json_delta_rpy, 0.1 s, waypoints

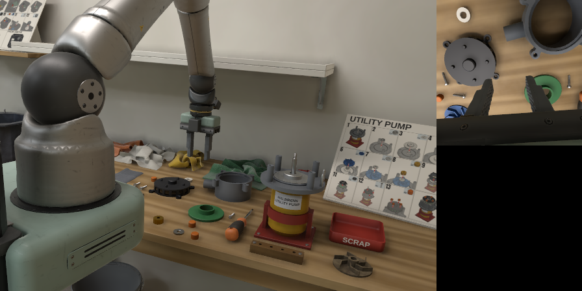R 580 103 138, 0 0 -100, 10 -99 0, 46. Base. Camera -325 -480 448, 84 48 -25, 51 -86 7

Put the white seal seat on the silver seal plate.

{"arm": {"position": {"x": 35.1, "y": 52.5, "z": -28.4}, "rotation": {"roll": 0.1, "pitch": -0.3, "yaw": 0.6}}, "base": {"forward": 0.0, "left": -0.2, "turn_left": 0.0}}
